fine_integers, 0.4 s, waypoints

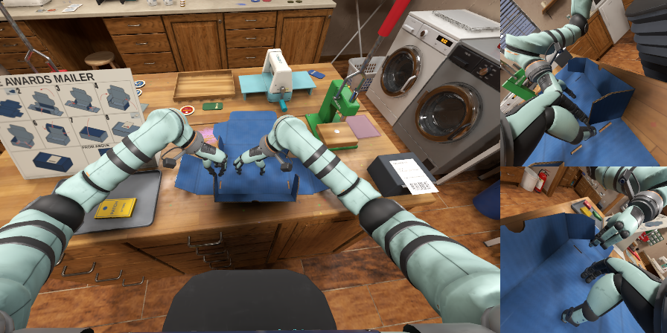R 466 -6 15, 1 0 -100, 9 100 1, 60, tips 13 3 105, 18 75 105, 4 75 105. L 438 93 47, -9 0 -100, -7 100 1, 0, tips 14 -29 104, 14 -44 105, 5 -37 55. Base. Head -1 49. Camera 107 -1 531, 59 -1 -81, -1 -100 0
46593,-571,1455,1471,31296,77,5966,1286,306,10465,1775,7542,10530,369,7522,10498,43758,9294,4742,1089,-30524,-49,0,1353,-2899,10447,1409,-4450,10490,535,-3711,5451,0,0,0,-90,8592

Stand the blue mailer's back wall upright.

46601,-659,512,1468,31366,1,4456,1274,734,10449,1772,7184,10522,368,7323,10507,43845,9343,4675,1089,-30514,-52,965,1253,-2299,10447,1206,-5413,10497,536,-3688,6089,1,-3,0,-112,8577
